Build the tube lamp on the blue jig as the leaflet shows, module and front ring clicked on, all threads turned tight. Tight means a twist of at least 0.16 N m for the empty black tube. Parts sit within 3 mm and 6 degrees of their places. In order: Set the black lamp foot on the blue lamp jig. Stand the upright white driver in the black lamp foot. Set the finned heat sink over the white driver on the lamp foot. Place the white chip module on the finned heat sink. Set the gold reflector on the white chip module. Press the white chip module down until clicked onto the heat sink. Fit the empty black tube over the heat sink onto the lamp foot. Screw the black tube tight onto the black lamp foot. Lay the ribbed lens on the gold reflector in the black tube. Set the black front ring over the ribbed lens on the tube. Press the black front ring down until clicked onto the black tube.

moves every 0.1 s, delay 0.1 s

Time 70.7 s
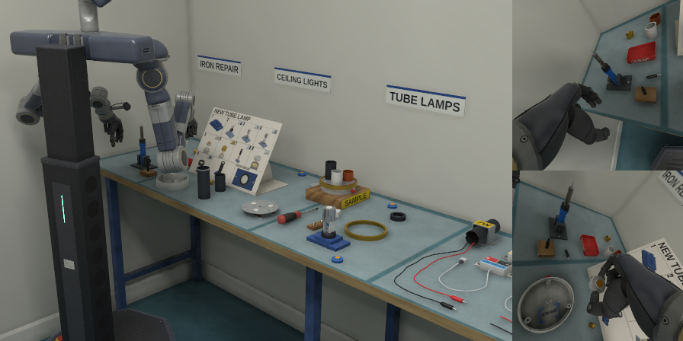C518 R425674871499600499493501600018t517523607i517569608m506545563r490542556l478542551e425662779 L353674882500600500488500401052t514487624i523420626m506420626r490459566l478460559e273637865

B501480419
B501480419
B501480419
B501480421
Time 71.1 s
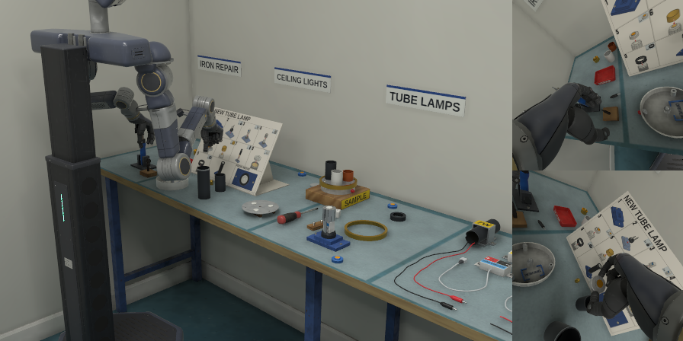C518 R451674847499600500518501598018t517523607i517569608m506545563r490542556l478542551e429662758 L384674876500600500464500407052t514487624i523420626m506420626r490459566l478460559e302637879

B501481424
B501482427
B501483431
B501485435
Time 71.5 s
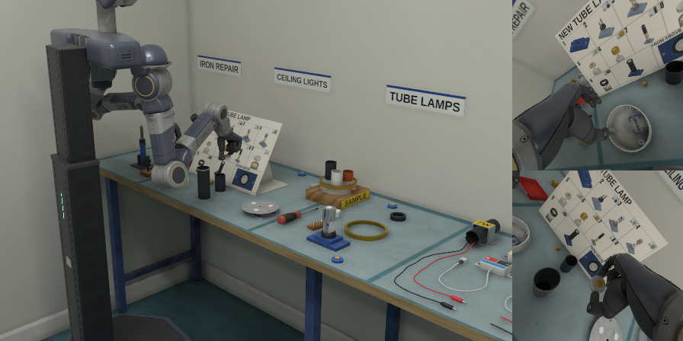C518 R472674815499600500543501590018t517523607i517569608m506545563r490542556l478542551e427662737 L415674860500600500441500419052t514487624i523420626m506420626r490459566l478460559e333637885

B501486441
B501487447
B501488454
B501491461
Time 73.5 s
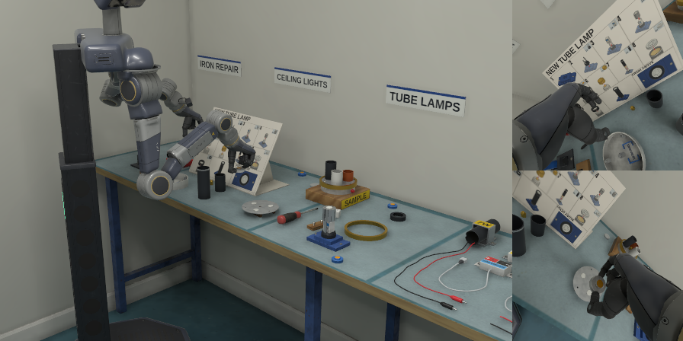C518 R484674779499600500566501575018t516523607i517569607m506545563r490543556l478542550e419662714 L435663864500600500431499428051t514487624i523420626m506420626r490459566l478460559e352624886

L490481559501486500500e475482496
L490483560501485500500e482486497
L490485560500486500500e488487498
L491486560500487500500e493487501
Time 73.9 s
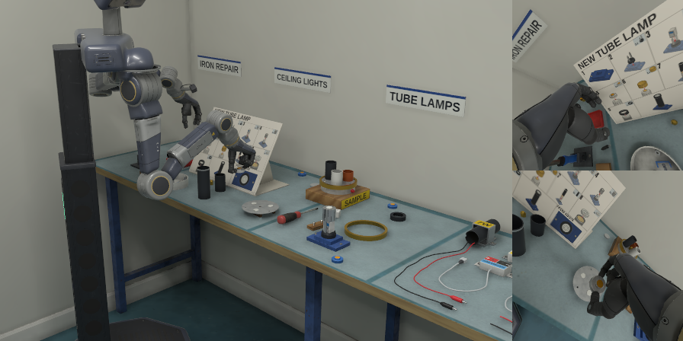C518 R484674779499600500566501575018t516523607i517569607m506545563r490543556l478542550e420662714 L430656891500600500448499415051t514487624i523420626m506420626r490459566l478460559e340615885

L492488561501488500500e498489503
L493491561501490500500e501492504
L494495561501491500500e505493506
L495500562501493499500e509494507
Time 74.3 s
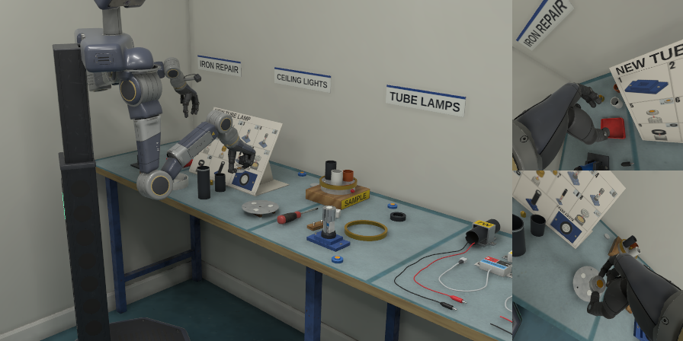C518 R484674779499600500566501575018t516523607i517569607m506545563r490543556l478542550e419662714 L427651918500600499463499407051t514487624i523420626m506420626r490459566l478460559e339610885

L496506561501495499500e511498507
L497514559501497500500e516502508
L498523556501498500500e519506508
L500534550e521512506
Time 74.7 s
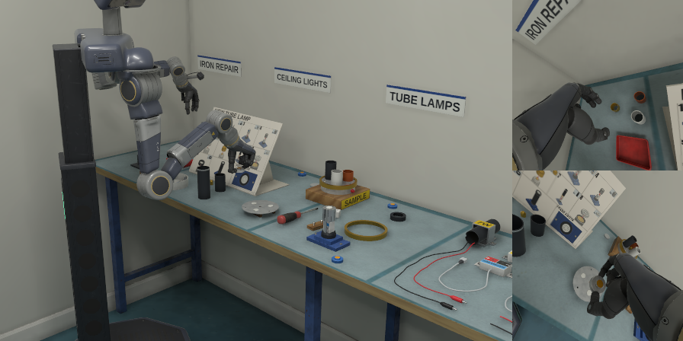C518 R484674779499600500566501575018t516523607i517569607m506545563r490543556l478542550e419662714 L425656946500600499470499405051t514487624i523420626m506420626r490459566l478460559e343609889

L501544542e524516505
L502553531e524519502
L502559521e524522500
L502561513501499500500e524524497
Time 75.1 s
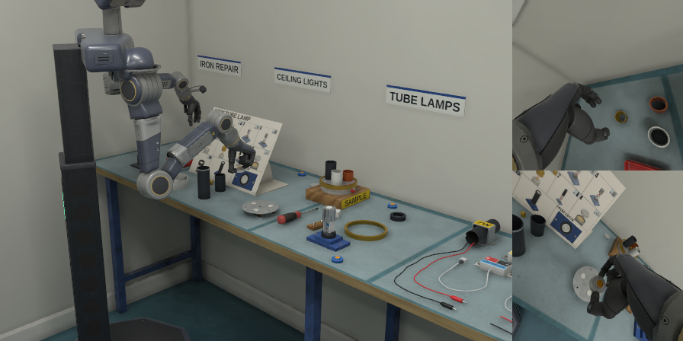C518 R484674779499600500566501575018t516523607i517569607m506545563r490543556l478542550e419662714 L426673962500600499471499404051t514487624i523420626m506420626r490459566l478460559e353614891

L501559506501498500500e524524495
L501550501e521520495
L501538498e516515496
L500520497
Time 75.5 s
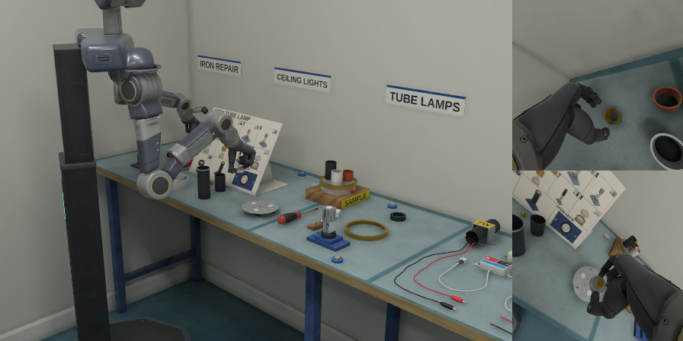C518 R484674779499600500566501575018t516523607i517569607m506545563r490543556l478542550e419662714 L426699967500600499473499404051t514487624i523420626m506420626r490459566l478460559e363624890

hold
L500499498
hold
hold
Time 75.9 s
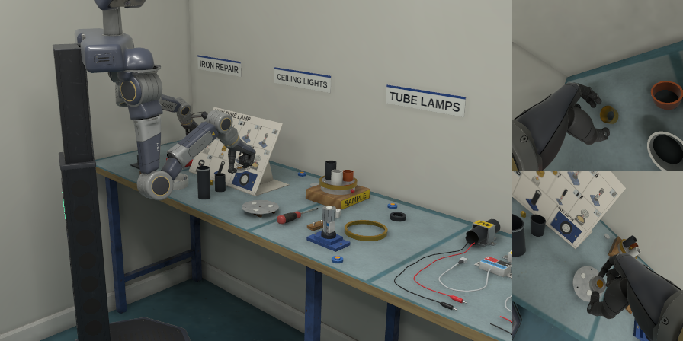C518 R484674779499600500566501575018t516523607i517569607m506545563r490543556l478542550e419662714 L426703967500600500472500404051t514487624i523420626m506420626r490459566l478460559e365626889

hold
L500499498
hold
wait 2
L504505498
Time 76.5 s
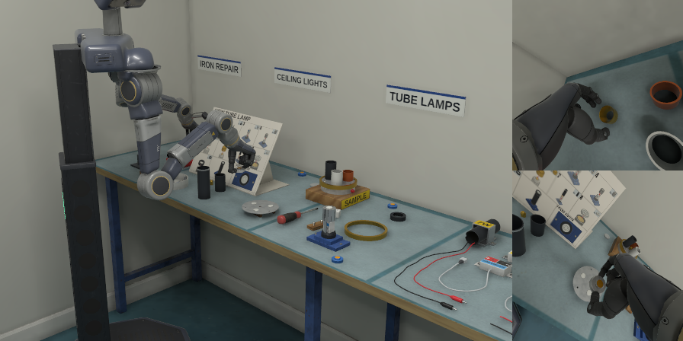C518 R484674779499600500566501575018t516523607i517569607m506545563r490543556l478542550e420662714 L426703967500600500472500404051t514487624i523420626m506420626r490459566l478460559e365626889

L507512499501499501500
L505514499
L502512499
L499507498
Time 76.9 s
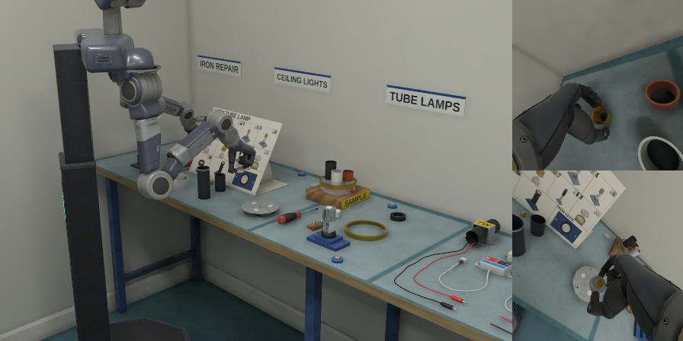C518 R484674779499600500566501575018t516523607i517569607m506545563r490543556l478542550e420662714 L428707967499600500473500404051t514487624i523420626m506420626r490459566l478460559e369627889

hold
hold
Lt501496500i500504500m500505500
Lt501488500i500512500m500512500
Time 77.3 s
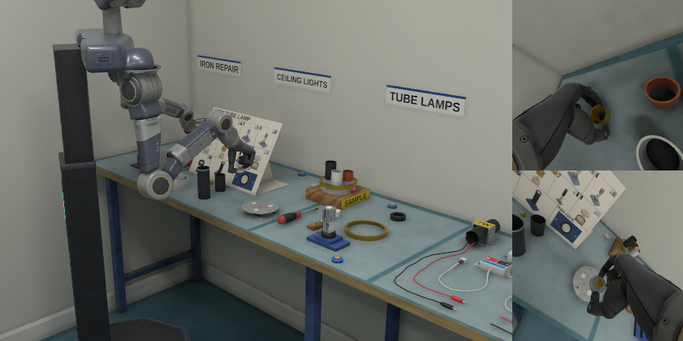C518 R484674779499600500566501575018t516523607i517569607m506545563r490543556l478542550e419662714 L428709966499600500473500404051t515487624i523420626m506420626r490459566l478460559e370628888

Li500512500m500512500
Lt500489500i500512500m500512500
Lt500500499i500502499m500501499
Lt500491498i500504499m500503498r500500499l501500499
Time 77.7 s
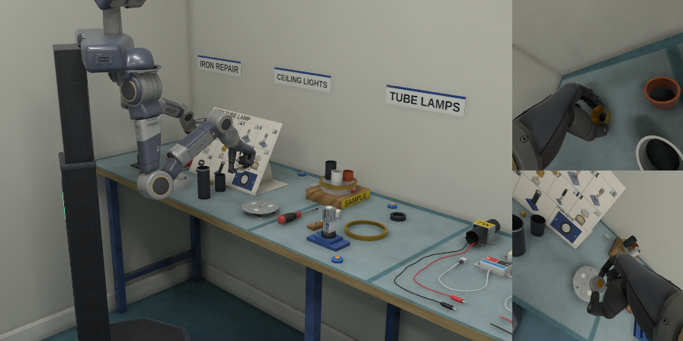C518 R484674779499600500566501575018t516523607i517569607m506545563r490543556l478542550e420662714 L428709967499600500473500404034t515479625i524430626m506430626r490459566l478460559e370628888

Lt501481495i499507497m500506496r500500497l501500497
Lt502476494i499510497m500509496
Lt502478494r500500497
Li498511497m499511497r500500497l500500498
Ll500500498
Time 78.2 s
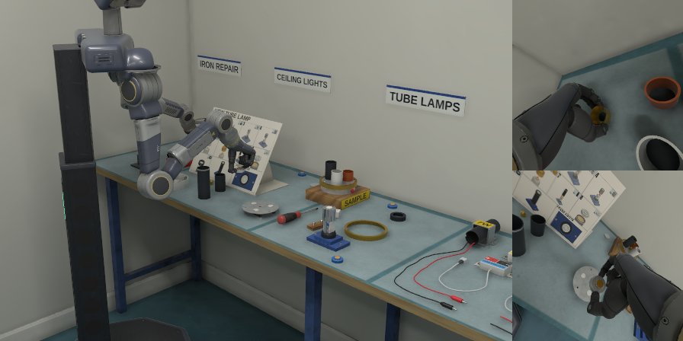C518 R484674779499600500566501575018t516523607i517569607m506545563r490543556l478542550e420662714 L428709967499600500473500404032t515478624i524431625m506430625r490459563l479460556e370628888

Lr500500497l500499498
hold
L500495499500501500500r500500497l500499498
L500479499500502499500
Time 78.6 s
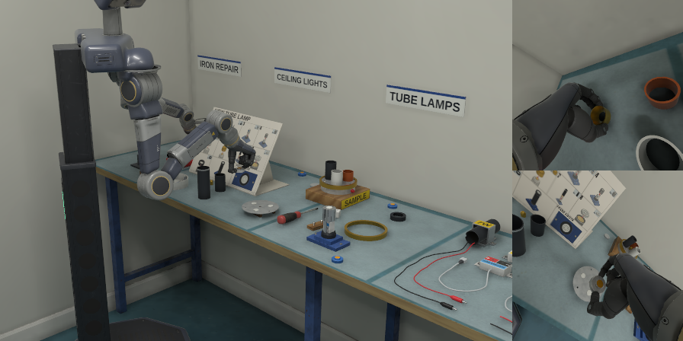C518 R484674779499600500566501575018t516523607i517569607m506545563r490543556l478542550e419662714 L428709966499600500473500404032t515478624i523431625m505431625r490459560l479460554e370628888

L499460500500503499500
L498445499500507500500r500499498l500499498e477478508
L498438498500511500500e475472508
L497435496500514500500e477472507
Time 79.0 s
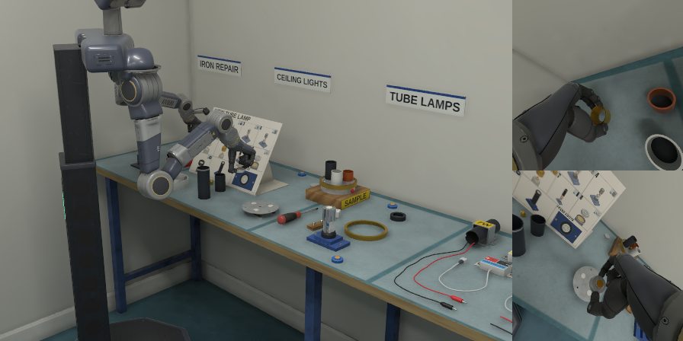C518 R484674779499600500566501575018t516523607i517569607m506545563r490543556l478542550e419662714 L428694967500600501467501405032t515478624i523431625m505431625r490459558l478459552e363623890

L498434494499516500500r499499499e479473505
L499435491499518500500e482473504
L500436486500520500500e484476502
L503439477500521500500e484477500
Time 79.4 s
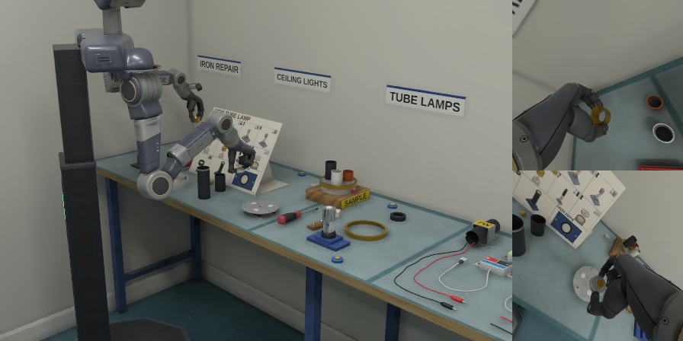C518 R484674779499600500566501575018t516523607i517569607m506545563r490543556l478542550e419662714 L428669965500600500449500414032t515478624i523431625m505431625r490458556l478458551e353611892

L506444467500521500500e485479499
L510454456499520500500e488486498
L513465448499519500500e489490497
L517476442499517500500e491493497
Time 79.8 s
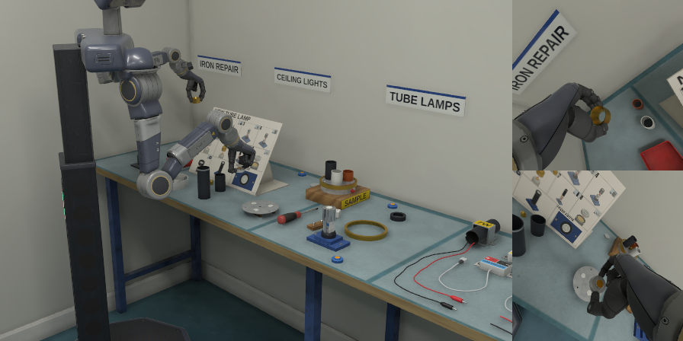C518 R484674779499600500566501575018t516523607i517569607m506545563r490543556l478542550e419662714 L430642951500600501423500436032t515478624i523431625m505431625r490458556l478458551e346602892

L519485439499516499500e493497497
L520493438499514499500e499501499
L521499438499511500500e503502501
L522504438499509500500e507502503
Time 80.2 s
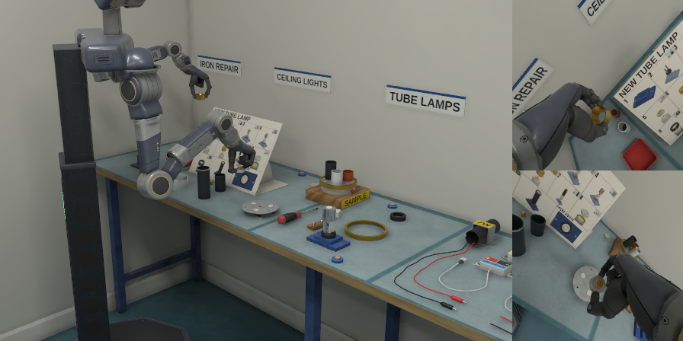C518 R484674779499600500566501575018t516523607i517569607m506545563r490543556l478542550e420662714 L439635926500600501410501457032t515478624i523431625m505431625r490458556l478458551e342600890

L523506438499507500500e510503505
L523509439500505500500e515504507
L522512440500504500500e521503509
L522515440e528506510
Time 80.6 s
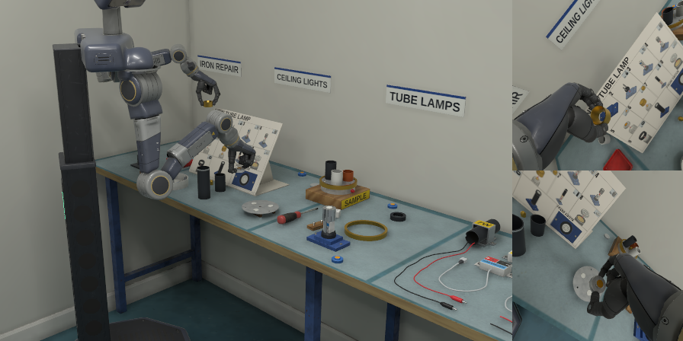C518 R484674779499600500566501575018t516523607i517569607m506545563r490543556l478542550e419662714 L449638899500600501406500467032t515478624i523431625m505431625r490458556l478458551e347601892

L522517441499502500500e535509510
L521520443e540512508
L521524444500502499500e544516505
L519529447500502499500e545520501
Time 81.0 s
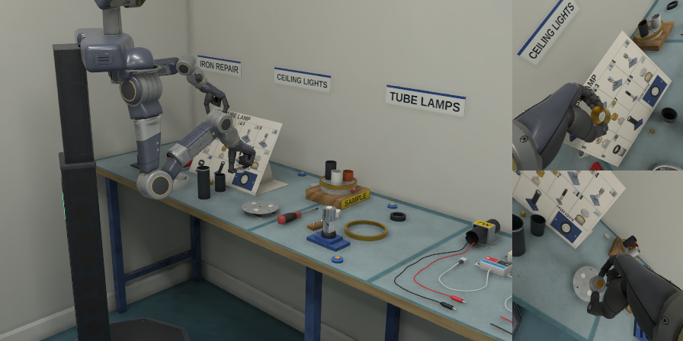C518 R484674779499600500566501575018t516523607i517569607m506545563r490543556l478542550e419662714 L458645876500600500405500470032t515478624i523431625m505431625r490458556l478458551e362605896

L517532453499503500500e541523496
L511531467500503500500e528522493
L505527480500502499500e513517493
L501515491
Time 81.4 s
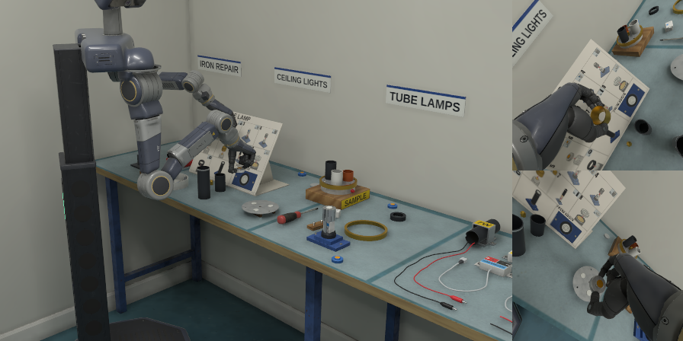C518 R484674779499600500566501575018t516523607i517569607m506545563r490543556l478542550e419662714 L467660854500600500403500474032t515478624i523431625m505431625r490458556l478458551e378614896

L499504498
L499500500
hold
hold
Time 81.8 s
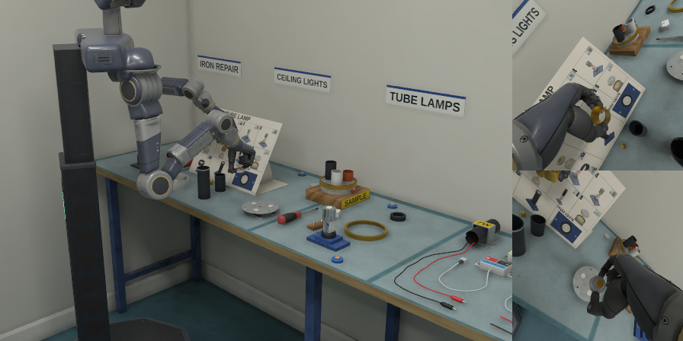C518 R484674779499600500566501575018t516523607i517569607m506545563r490543556l478542550e419662714 L467664852501600500403501475032t515478624i523431625m505431625r490458556l478458551e379617895

hold
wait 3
L499499500 B500499501
Lt500479495m501510497r500499499 B500494502
B501487505
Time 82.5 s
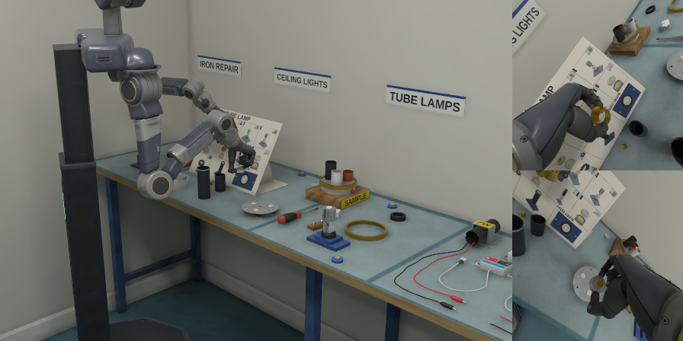C518 R484674779499600500566501576018t516523607i517569607m506545563r490543556l478542550e419662714 L467664852501600500403501475032t515478624i523431625m505431625r490458556l478458551e379617894

B501480508
B502473510
L500499496 B502467512
Lt503478494 B502461515
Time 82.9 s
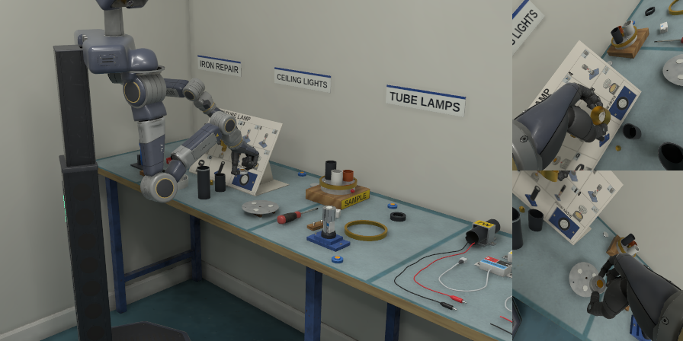C518 R487674772499600500564501577018t516523607i517569607m506545563r490543556l478542550e424662707 L468664845501600500404501472032t514478624i524431625m507430625r490457556l478458551e379617887

B503456518
B504450520
B504446521
B504442522
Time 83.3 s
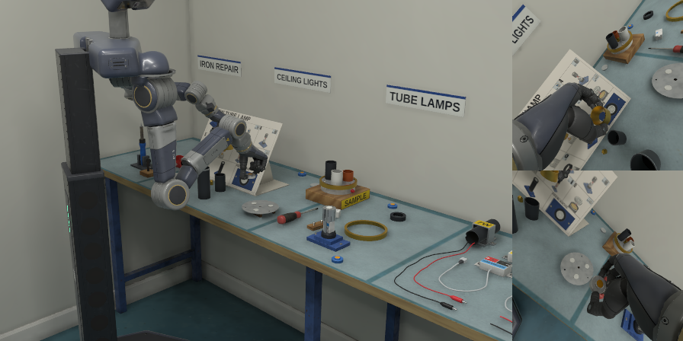C518 R495674760499600500559501581018t516523607i517569607m506545563r490543556l478542550e434662692 L472664832501600499406501467032t515478624i524431625m507430625r490457556l478458551e380617869

B504438524
B504435525
B505433526
B505431527
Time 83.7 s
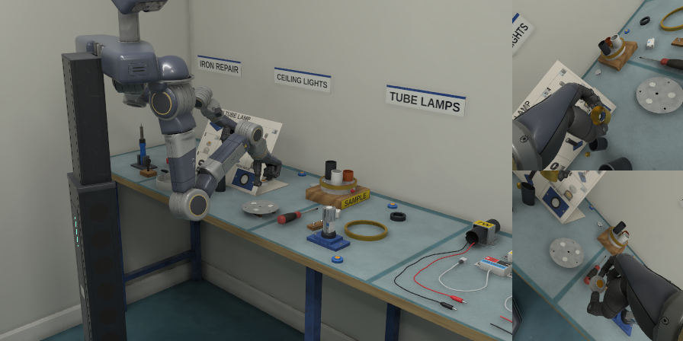C518 R506674743499600500553501585018t516523607i517569607m506545563r490543556l478542550e451662671 L478664813501600500408501460032t515478624i524431625m507430625r490457556l478458551e384617844

B505429528
B505429528
B506429527
B505430527
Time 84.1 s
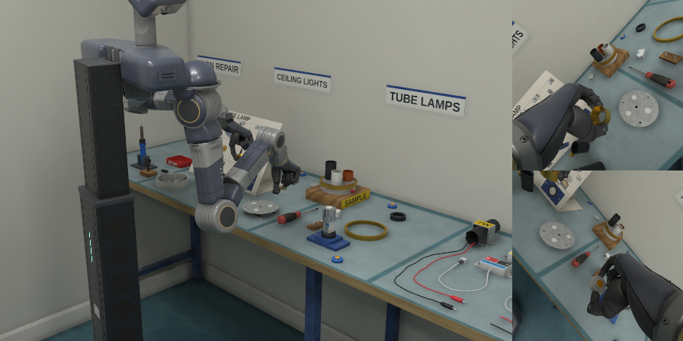C518 R521674726499600500545501589018t516523607i517569607m506545563r490543556l478542550e471662649 L487664792501600500412501452032t515478624i524431625m507430625r490457556l478458551e390617816

B505431527
B505433526
B505436525
B504440523
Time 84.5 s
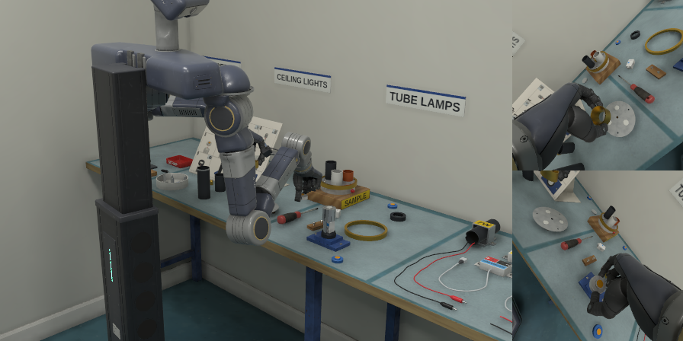C518 R536674710499600500538501592018t516523607i517569607m506545563r490543556l478542550e493662630 L497664773501600500416501445032t515478624i524431625m507430625r490457556l478458551e398617789

Lt503478494 B504443522
B504447520
B503452519
B502458517
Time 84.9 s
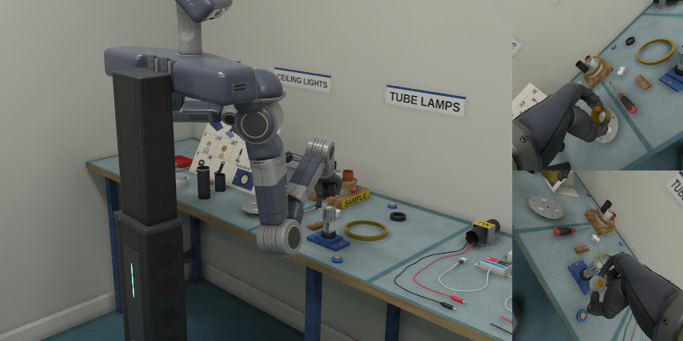C518 R548674699499600500533500595018t516523607i517569607m506545563r490543556l478542550e513662615 L505664760501600500420501440032t515478624i524431625m507430625r490457556l478458551e407617767

B502464514
B502470511
B502476509
B501483507
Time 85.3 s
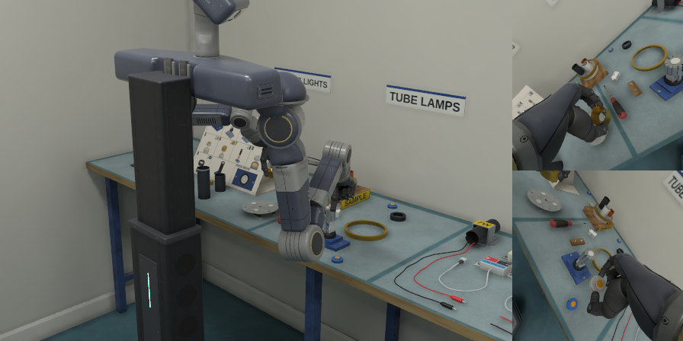C518 R558674691499600500528500596018t516523607i517569607m506545563r490543556l478542550e526662606 L512664750501600500423501437032t516478624i524431625m507430625r490457556l478458551e413617753

B500489505
hold
L497499500500500500500
hold
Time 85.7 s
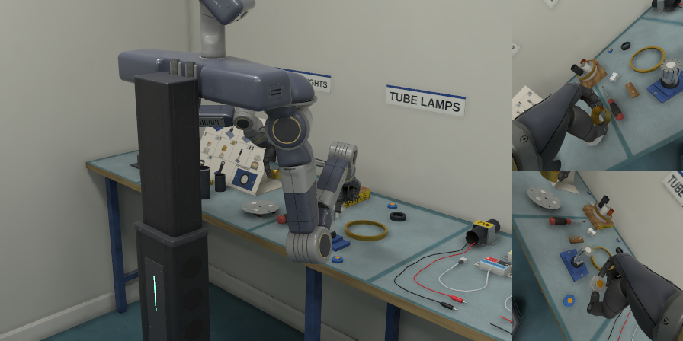C518 R561674689499600500527500596018t516523607i517569607m506545563r490543556l478542550e530662603 L514664748501600500424501436032t516478624i524431625m507430625r490457556l478458551e415617748

hold
hold
hold
hold
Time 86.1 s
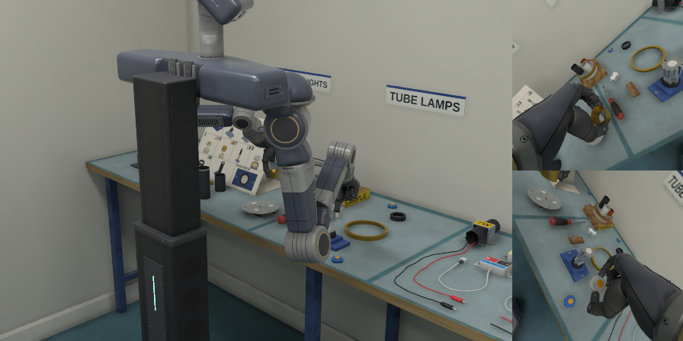C518 R560674690499600500527501596018t516523607i517569607m506545563r490543556l478542550e530662603 L513664748501600500423500436032t516478624i524431625m507430625r490457556l478458551e415617749

hold
hold
R498501515
R497503532
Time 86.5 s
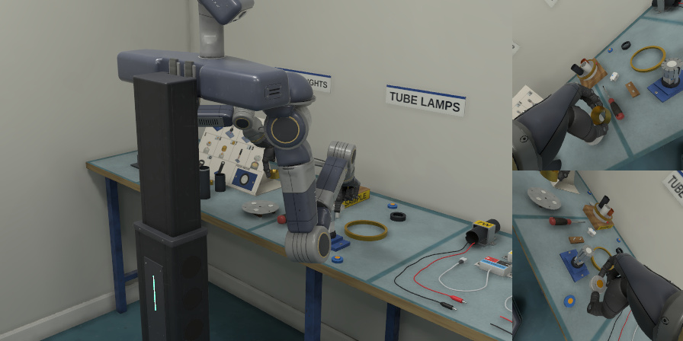C518 R560674690499600500527501596018t516523607i517569607m506545563r490543556l478542550e530662603 L513664748501600500423500436032t516478624i524431625m507430625r490457556l478458551e415617749

R497504546
R496505553
R495506548501500499500
R496508537
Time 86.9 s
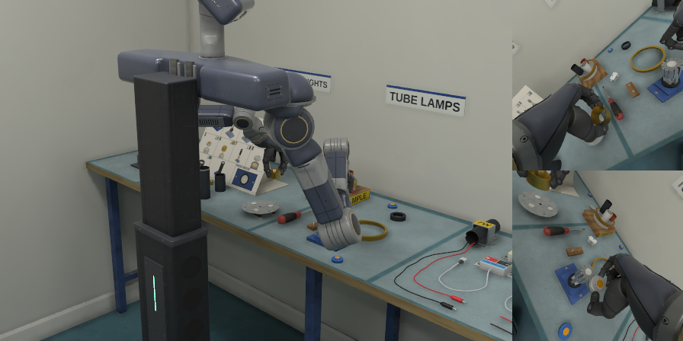C518 R559677711499600499526501596018t516523607i517569607m506545563r490543556l478542550e550656612 L514664748500600500423500436032t516478624i524431625m507430625r490457556l478458551e415617749

R497512521
R499515507
R500511499
hold
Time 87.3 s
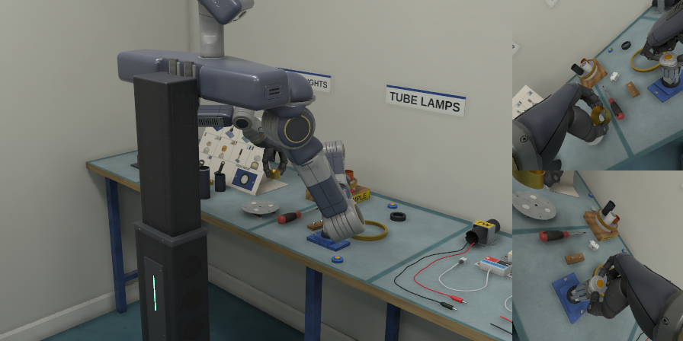C518 R558682719500600499527501596018t516523607i517569607m506545563r490543556l478542550e554654619 L513664748501600500423500436032t516478624i524431625m507430625r490457556l478458551e415617749

R500500499
hold
hold
R498500497
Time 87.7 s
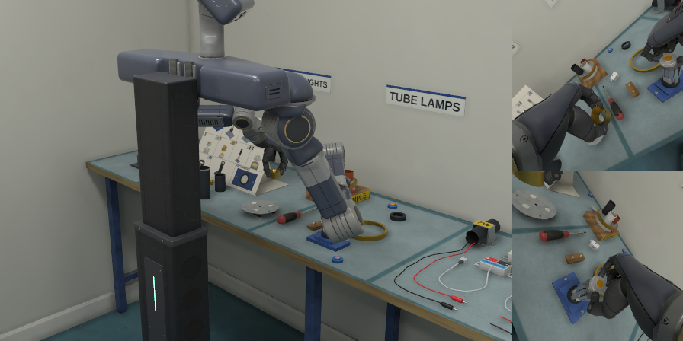C518 R558683719500600500527500596018t516523607i517569607m506545563r490543556l478542550e553654619 L513664748501600500423500436032t516478624i524431625m507430625r490457556l478458551e415617749

R497500495
R496501494501500500500
R497502496
R499504498
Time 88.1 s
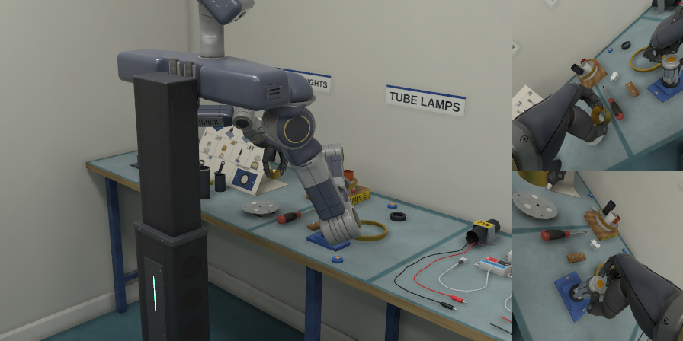C518 R556683718500600501527499596018t516523607i517569607m506545563r490543556l478542550e551655617 L513664748501600500423500436032t516478624i524431625m507430625r490457556l478458551e415617749

R499506498
R499505498
R499504498
hold
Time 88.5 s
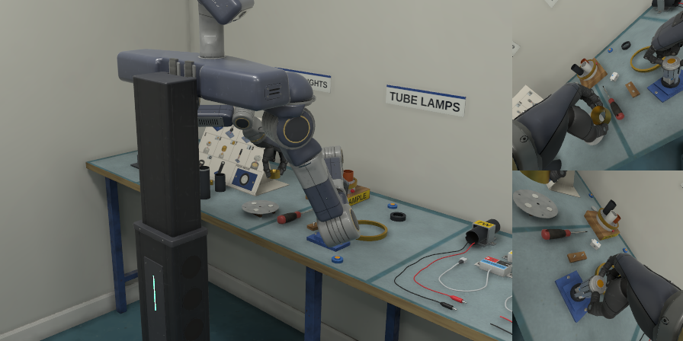C518 R556684717500600501527499596018t516523606i517569607m506545563r490543556l478542550e550656617 L513664748501600500423500436032t516478624i524431625m507430625r490457556l478458551e415617749

R500499499
hold
hold
hold
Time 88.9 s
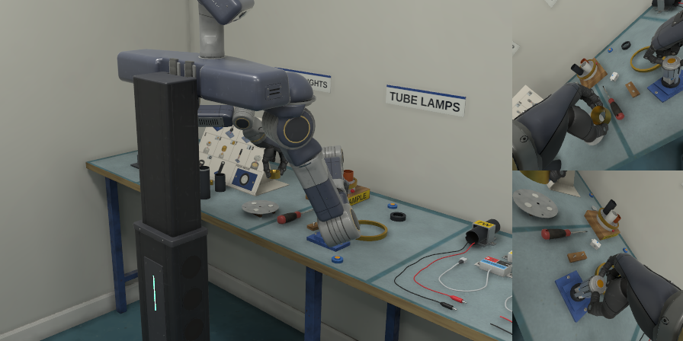C518 R557684717500600500527500596018t516523606i517569607m506545563r490543556l478542550e550656617 L513664748500600500423500436032t516478624i524431625m507430625r490457556l478458551e415617749

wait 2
Rt500502499i500497499
R499499499t500500499i500499500
Rt500498500i500501500
Rt500497500i500502500
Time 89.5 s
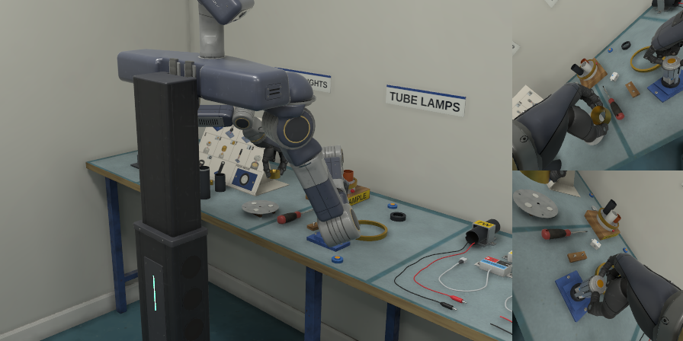C518 R556684717500600500527500596019t516523606i517569607m506545563r490543556l478542550e550656617 L513664748501600500423500436032t516478624i524431625m507430625r490457556l478458551e415617749

Li499511498m499511496
Ri500502500
R500495499m500499502r500499502l500499501
R501489499m500499506r500499504l500498505
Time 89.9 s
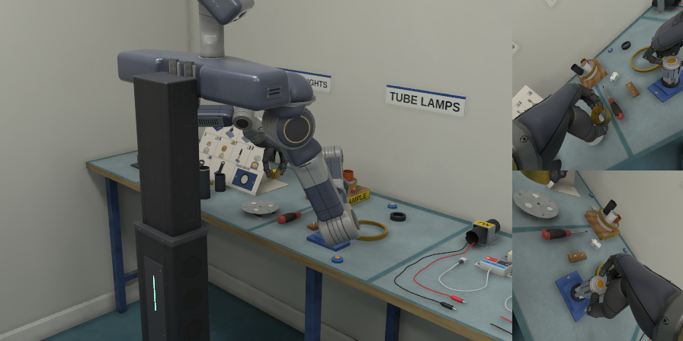C518 R556684717500600500527500596023t516521606i517572607m506545563r490543556l478542550e550656617 L513664748501600500423500436032t516478624i524430626m506430625r490457556l478458551e415617749

R502488499t501505500i500495500m500499511r500498510l501498509
R501493499i500495500
hold
Rt500503500i500495500
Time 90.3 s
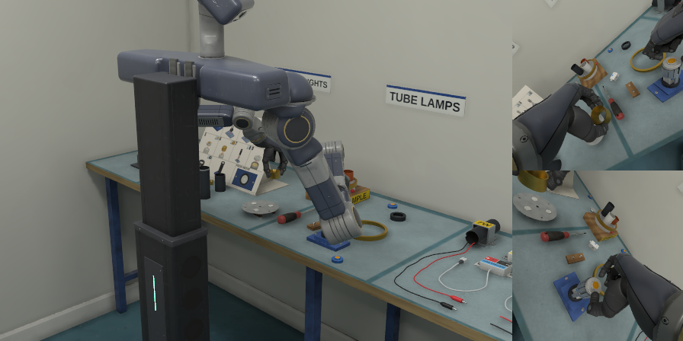C518 R557681717500600500527500596019t517522606i517570607m506543571r490541562l479539557e552655618 L513664748501600500423500436032t516478624i524431626m506431625r490457556l478458551e415617749

hold
Rt500502500i500495500
Rt501502500i501495500
Rt501503500i501495500
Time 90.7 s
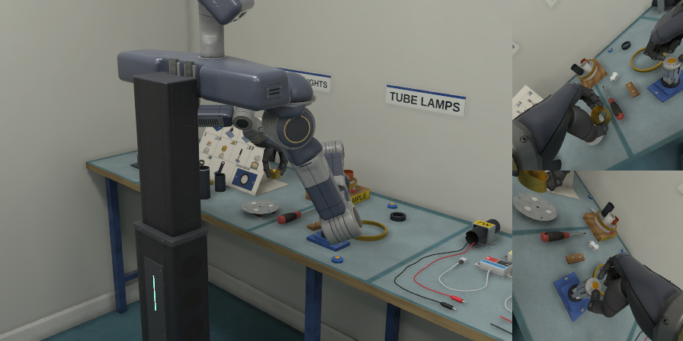C518 R557680717500600500527500596012t517527606i518564608m506543574r490541566l479539559e552655618 L513664748501600500423500436032t516478624i524431626m506431625r490457556l478458551e415617749

Rt500503500i500495500
Rt500504500i500495500
Rt500504500i501495500
Rt500504500i501495500
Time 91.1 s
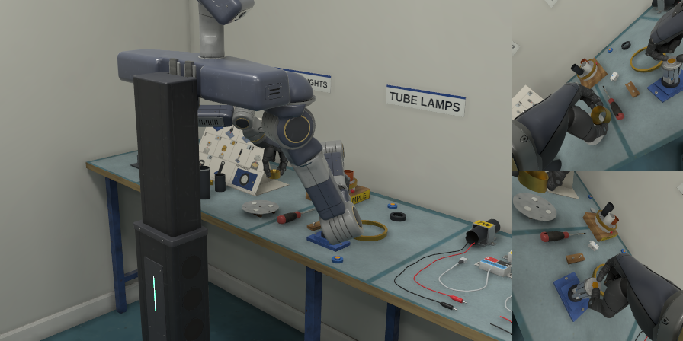C518 R557680717500600500527500596005t518530607i518559608m506543574r490541566l479539559e552655618 L513664748501600500423500436032t516478624i524431626m506431625r490457556l478458551e415617749

Rt500504500i501495500
Rt500504500i500495500
Ri500497500
Rt500503500
